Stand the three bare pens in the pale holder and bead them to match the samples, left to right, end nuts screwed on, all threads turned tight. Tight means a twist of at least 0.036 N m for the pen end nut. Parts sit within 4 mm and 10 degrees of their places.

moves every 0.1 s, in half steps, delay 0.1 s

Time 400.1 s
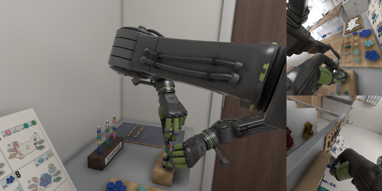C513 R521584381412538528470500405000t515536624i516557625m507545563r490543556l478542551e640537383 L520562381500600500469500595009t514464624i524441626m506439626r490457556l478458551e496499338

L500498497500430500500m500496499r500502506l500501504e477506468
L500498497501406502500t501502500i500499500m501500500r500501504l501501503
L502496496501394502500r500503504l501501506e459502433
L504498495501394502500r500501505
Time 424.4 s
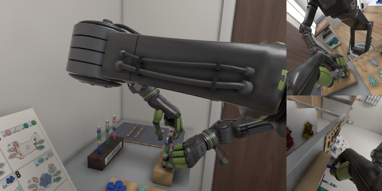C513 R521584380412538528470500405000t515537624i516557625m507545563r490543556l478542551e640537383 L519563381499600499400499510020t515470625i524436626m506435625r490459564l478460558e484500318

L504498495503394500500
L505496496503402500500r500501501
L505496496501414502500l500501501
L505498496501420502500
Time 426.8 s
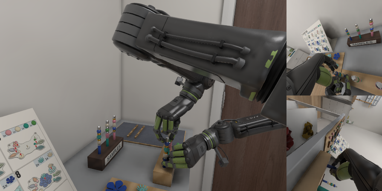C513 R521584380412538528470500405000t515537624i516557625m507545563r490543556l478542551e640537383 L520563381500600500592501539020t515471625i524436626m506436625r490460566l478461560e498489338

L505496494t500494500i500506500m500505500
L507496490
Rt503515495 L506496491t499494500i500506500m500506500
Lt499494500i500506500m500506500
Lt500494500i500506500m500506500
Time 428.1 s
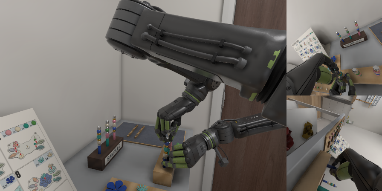C513 R521584381411537528470500405000t515537624i516557625m507545563r490543556l478542551e640537383 L521563380500600499600500505003t516462625i524445625m506443625r490460563l479460556e495488334

L502498499500608500500t499490497i498505499r500500497l500500498
L502498499500608500500t499489496i498506498m500506498l500500498
L502498499499606498500t499488496r500499497l500499498
L500498500499600498500l500499498
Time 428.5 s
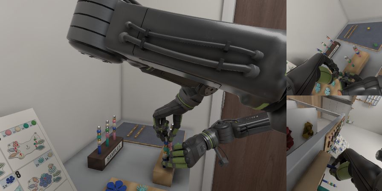C513 R521584381412537528470500405000t515537624i516557625m507545563r490543556l478542551e640537383 L520563380500600499579499439003t516462625i524445626m506443625r490460560l479460554e484491315

L499498498502594499500i499505498r500499498
L500498497500586497500r500499499l500499499
L500498497499576498500
L500498500499572498500
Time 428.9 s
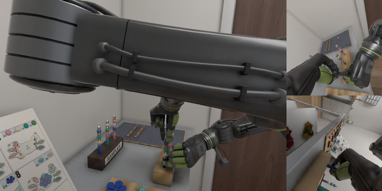C513 R521584381412537528470500405000t516537624i516557625m507545563r490543556l478542551e640537383 L520562380500600499509499400002t515462625i524446626m506444626r490459557l478459552e478499295

L500498500500570497500r499499499l500500499
L500498500500570497500
L502500499498570497500
L503500500498572497500
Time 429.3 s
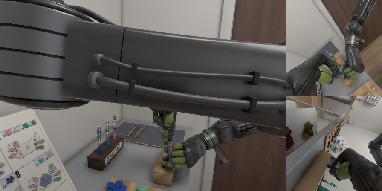C513 R521584381412537528470500405000t516537624i516557625m507545563r490543556l478542551e640537383 L520562380499600499463499407002t515462625i524446626m506444626r490458556l478458551e478501292

L503498500500578497500
L503498500500584497500
L503498500498592497500
L503498500496602498500
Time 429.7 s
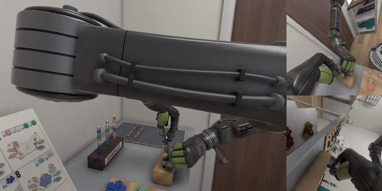C513 R521584381412537528470500405000t516537624i516557625m507545563r490543556l478542551e640537383 L519562380499600500414500449002t515462625i524446626m506444626r490458556l478458551e479501300

L506498501498608497500
L506498501498610497500e537496602
L504498499497608500500
L504496499497608500500t498489496r500499500
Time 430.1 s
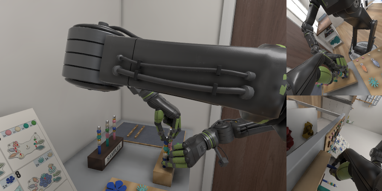C513 R521584381412538528470500405000t516537624i516557625m507545563r490543556l478542551e640537383 L519563381500600500403500525002t515462625i524446626m506444626r490458556l478458551e484501319

L506496501497608500500e549496581
L506496501497606500500
L504496499498586501500
L506496498498558501500e524494530
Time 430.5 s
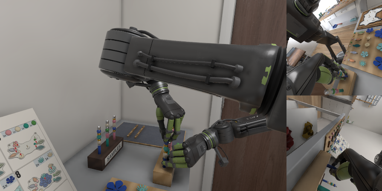C513 R521584381412537528470500405000t516537624i516557625m507545563r490543556l478542551e640537383 L519563381501600500452500587002t515461624i524446626m506443626r490457556l478458551e493500335

L503496498498530501500
L503496498498510501500
hold
hold
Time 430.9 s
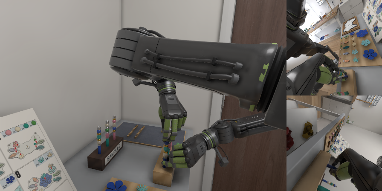C513 R521584381412537528470500405000t516537624i516557625m507545563r490543556l478542551e640537383 L520563381500600499478501597002t514461624i524446626m506443626r490457556l478458551e496499339

Rt501515494 Lt499491497i499504498m500506497
L503496498501496502500t500497499i500502499m500502499
L503496498501490502500t500501500i500499500m500499500
L502496499500486500500t500503500i500497500m500497500
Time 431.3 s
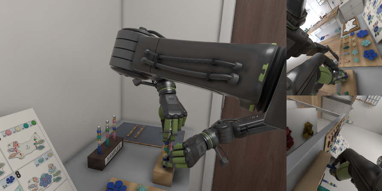C513 R521584381412537528470500405000t515537624i516557625m507545563r490543556l478542551e640537383 L520563381500600499476501597003t514462624i524445625m506442626r490457556l478458551e496499339

L502498499500474500500t500505500i500495500m500495500
L503498498501456502500t500509500i500490500m500492499r500500503l500501501
L502498496501430502500t500507500i500490500m500493499r500501504l501502505e477502468
L502498496501408502500i499494500m500497499r500504505l501501504
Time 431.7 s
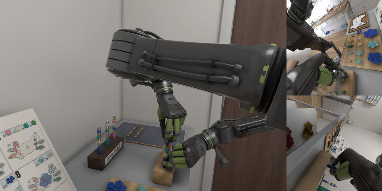C513 R521584381412537528470500405000t515537624i516557625m507545563r490543556l478542551e640537383 L520562381500600499457500590014t514467624i524440625m506437626r490457557l478459551e494500336

L502498496502400499500t501501500i499500500m500501500r500502505l501501506
L502498496502398499500i500502500r500499504e460504428
L502498496501396502500m500502500r500499503l500501504
L504496495501396502500r500500502l500500502
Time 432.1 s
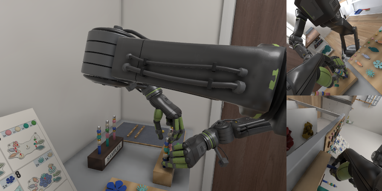C513 R521584380412538528470500405000t515537624i516557625m507545563r490543556l478542551e640537383 L519563381500600499408500538021t515471624i523435625m506434625r490459563l479461557e486501323

L504496495501396502500e470504408
L504498495501398502500r500501501
L505498496503406500500
L503498498503412500500r500500501
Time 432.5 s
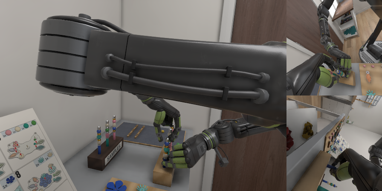C513 R521584380412538528470500405000t515537624i516557625m507545563r490543556l478542551e640537383 L519563380500600499407499462021t515471624i524436625m506435625r490460565l478461559e479501304

L503496498501418502500e496500454
L505496496501424502500
L506496498501428502500
L506498498501428502500
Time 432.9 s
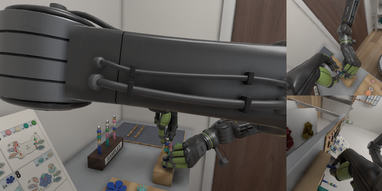C513 R521584380411537528470500405000t515537624i516557625m507545563r490543556l478542551e640537383 L519562380500600499447499415021t515471624i524436625m506435625r490460566l478461559e478502293

L504498499501428502500
L503496500501428502500
L503496500501422502500
L504496499501414502500e508478559
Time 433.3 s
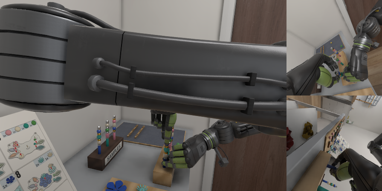C513 R521584380411538528470500405000t515537624i516557625m507545563r490543556l478542551e640537383 L520563380500600499498499400021t515471625i524436625m506435625r490460566l478461559e478502293

L506496501501408502500
L504496502501402502500
L503496500501396502500e537470609
L503498500500396503500
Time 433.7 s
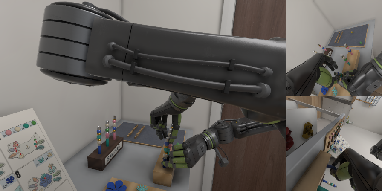C513 R521584380411538528470500405000t515537624i516557625m507545563r490543556l478542551e640537383 L520562380501600500562499421021t515471625i524436625m506435625r490460566l478461559e481497309

L504496499500406503500
L505498496498430501500
L503498498498456501500
L503498498498480501500
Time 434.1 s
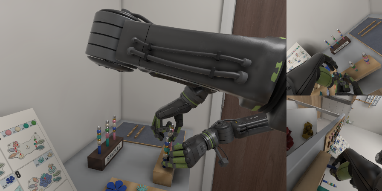C513 R521584381411537527470500405000t515537624i516557625m507545563r490543556l478542551e640537383 L520562381500600500597500477021t515471625i524436625m506435625r490460566l478461559e489494328

hold
hold
L503498498500500500500
Rt503521492i504480492
Rt503524490i504477490
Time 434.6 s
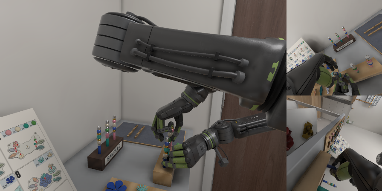C513 R521584380412538528470500405000t515537624i516557625m507545563r490543556l478542551e640537383 L520562381500600500599500485021t515471625i524436625m506435625r490460566l478461559e491495330

hold
Ri498477489
hold
Rt503524490 Lt500495500i500505500m500505500
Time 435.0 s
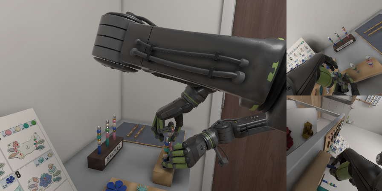C513 R521584380411537528470500405000t516537624i519557626m507545563r490543556l478542551e640537383 L520563380500600500599500485021t515471625i524436625m506435625r490460566l478461559e491495330

L504496492
L506496488t500495500i500506500m500505500
Lt500495500i500506500m500505500e499496498
L504498495t500495500i500506500m500505500
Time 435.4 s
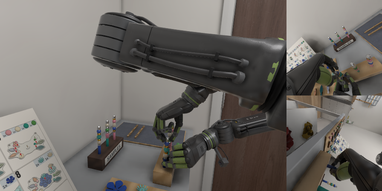C513 R521584380411538528470500405000t515537624i517557625m507545563r490543556l478542551e640537383 L521562379500600500599500485011t515467625i524440626m506440625r490460566l478461559e490495329

Lt500495500i500506500m500501500
Lt500499500m500502499
Lt500493497i499503498m500505497r500500499
Rt505524490 Lt501488495i498504497m500508496r500500497l501500497
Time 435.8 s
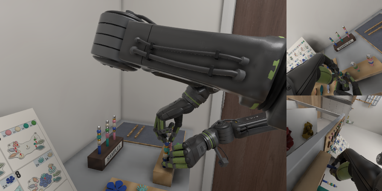C513 R521584380411538528470500405000t515537624i517557625m507545563r490543556l478542551e640537383 L521562379500600500599500485005t516464625i524446626m506441626r490460566l478461559e490494329

hold
Lr500500497
L502496499500504500500i499504499m499508497r500500497l501500498
L502496499500522500500t500489497l501500498
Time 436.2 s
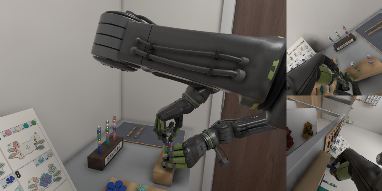C513 R521584380411538528470500405000t515537624i517557625m507545563r490543556l478542551e640537383 L521563379500600500599500485003t516462624i523446625m507442625r490460563l479461557e490494329

L501496502500544500500r500500497l500500498
L501496502500562500500e472500448
L500496500500572500500t499489496r500499497l500500498
L502496499500574500500t498487495i499504498l500499498
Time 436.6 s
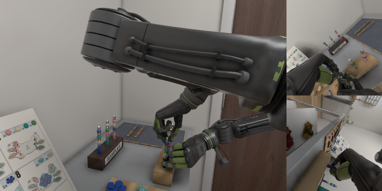C513 R521584381411537528470500405000t515537624i517557625m507545563r490543556l478542551e640537383 L521563380500600499593500463002t517462624i523447625m506443625r490460560l479461554e487494323

L502498499500574500500t498485494i499505498m500508496r500499498
L500498500500574497500t498484494i499506498m500509496r500499498l500499499e475518417
L500496500500574497500l500499499
L500496500500576500500i499505498r500499499l500499499
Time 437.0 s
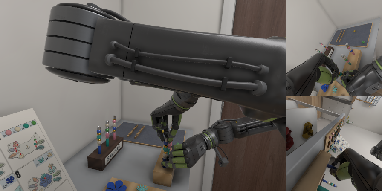C513 R521584381412537528470500405000t516537624i517557625m507545563r490543556l478542551e640537383 L520563380500600499553499415001t517461624i523448625m506443625r490459557l479460552e480498306

L500498500500576500500r499499499l500499499
L502498499500574497500
L500498497500574497500
L500498500499574498500
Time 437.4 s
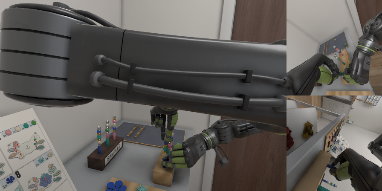C513 R521584381412537528470500405000t516537624i517557625m507545563r490543556l478542551e640537383 L520563380499600499499499400001t517461624i524448625m506443625r490458556l478458551e478502293

L500498500499572498500
L503498500499572498500
L503498500499574498500
L502498499498576497500t497485494r500499500
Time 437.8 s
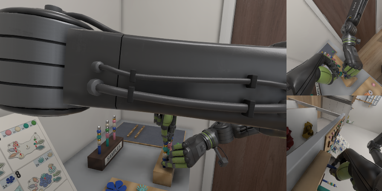C513 R521584381412537528470500405000t516537624i517557625m507545563r490543556l478542551e640537383 L519562380499600500447499415001t517461624i524448625m506443625r490458556l478458551e478503292

L503498498498576497500
L504498499498576497500
L504498499498576497500
L504498499499576498500e516496570
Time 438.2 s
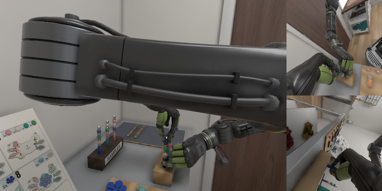C513 R521584381412537528470500405000t516537624i517557625m507545563r490543556l478542551e640537383 L519562380499600500409499458001t517461624i524447625m506443626r490457556l478458551e479503302

L504498499499576498500
L504496499497574500500t496486494
L504498499497574500500
L504498499497576500500e532494575
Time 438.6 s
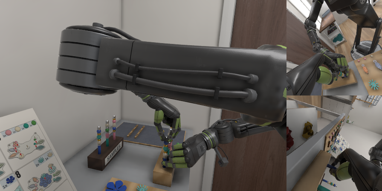C513 R521584381412537528470500405000t516537624i517557625m507545563r490543556l478542551e640537383 L519562381500600501400500506001t517461624i524447625m506443626r490457556l478458551e482502316

R503496498500500500500 L503496498500478500500
hold
Lt496487495i499504499m500512495
hold
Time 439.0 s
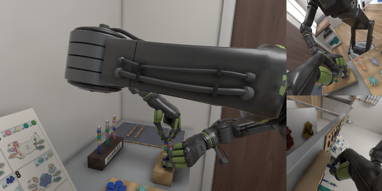C513 R521584381412538528470500405000t516538624i517557625m507545563r490543556l478542551e640537383 L519562381500600501402500518001t515461623i524448624m506442626r490457556l478458551e483502316

hold
L506498501498522501500t496491497i499500500m499510495
L503498498498544501500
L503498498500550500500t497489496i499501499
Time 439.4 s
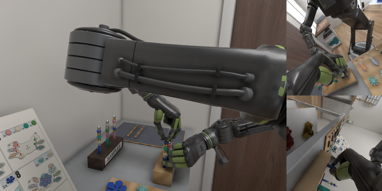C513 R521584381412538528470500405000t516538624i517557625m507545563r490543556l478542551e640537383 L519562381500600501403500524001t515461624i524448625m507442626r490457556l478458551e484502319

L504498499500548500500t497489496
L504498499500548503500t498490497m500508496
L504496499500546503500e523494542
L504496499500546500500i499504499
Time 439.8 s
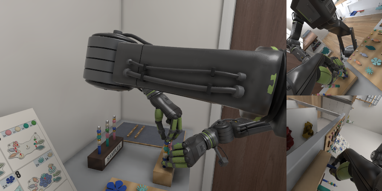C513 R521584381412538528470500405000t516538624i517557625m507545563r490543556l478542551e640537383 L519563381500600501418499558002t514462624i524446625m506443625r490457556l478458551e488503327

L504496499500546500500
L504498499498546501500
R503498498 L504498499498542501500
L504498499500526500500
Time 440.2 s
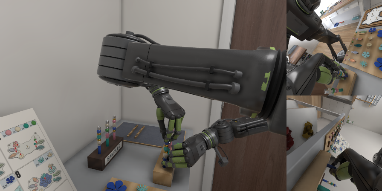C513 R521584381412538528470500405000t516538624i517557625m507545563r490543556l478542551e640537383 L520563381500600501443499582002t514461624i524445626m506444625r490457556l478458551e492502334

hold
hold
L500496497501498502500t500493497m500505498
L502496499501496502500t500498499i500502499m500502499e502494503
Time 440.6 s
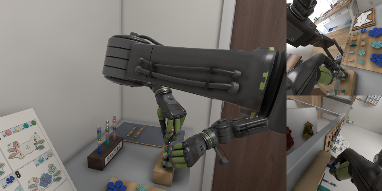C513 R521584381412538528470500405000t516538624i517557625m507545563r490543556l478542551e640537383 L520563381500600501453499588002t514461624i524445626m506444625r490457556l478458551e493502335

L503498498500492500500t500501500i500499500m500499500e501494502
L503496498500486500500t499503500i500496500m500496500
L503496498500472500500t499505500i500495500m500495500
L503498498500458500500t500508500i500490500m500491500r500502503l501502502
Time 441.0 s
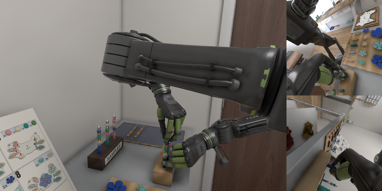C513 R521584381412538528470500405000t516538624i517557625m507545563r490543556l478542551e640537383 L520563381500600501448499585006t514463624i525443626m506442625r490457556l478458551e493501335

L502498496501440502500t501506500i499492499r500503504l500501503
L502498496503426500500i499495499m500498500r500502507l501502506e472502454
Rt504523491 L500498497502418499500i499500500
L502496496502418499500r500500504l500500502
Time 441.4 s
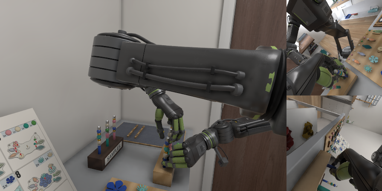C513 R521584381412538528470500405000t516538624i517557625m507545563r490543556l478542551e640537383 L520563381499600501417499555021t514470624i524434625m506434625r490460560l478460554e488502327

L502498496502418499500l500500502e472504434
L503498498502418499500i500501500r500500502
L503498498500418500500r500500502l501501503
L504498495501422502500
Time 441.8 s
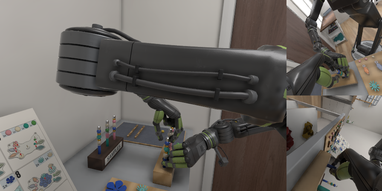C513 R521584381412538528470500405000t516538624i517557625m507545563r490543556l478542551e640537383 L520563381500600501400500496020t515471624i523435626m506436625r490460565l478461558e481503312

L504496495503434500500e490496445
L503496498502450499500
L503496500500472500500
hold
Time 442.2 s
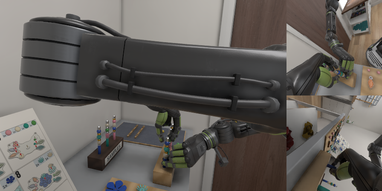C513 R521584381412538528470500405000t516538624i517557625m507545563r490543556l478542551e640537383 L520562381500600501414500448020t515471624i524435625m506436625r490460566l479461560e478503300

L503498498
hold
Lt500496500i500505500m500505500
L504498495
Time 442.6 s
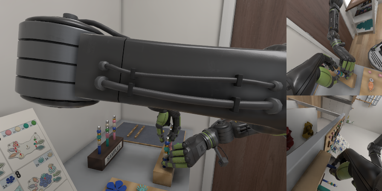C513 R521584381412538528470500405000t516538624i517557625m507545563r490543556l478542551e640537383 L520563381500600501417500445020t515471624i523435625m506436625r490460566l479461560e478503299

L504498492t500496500i500505500m500505500
Lt500496500i500506500m500505500
Lt500496500i500506500m500505500
L503498498t500496500i500506500m500505500
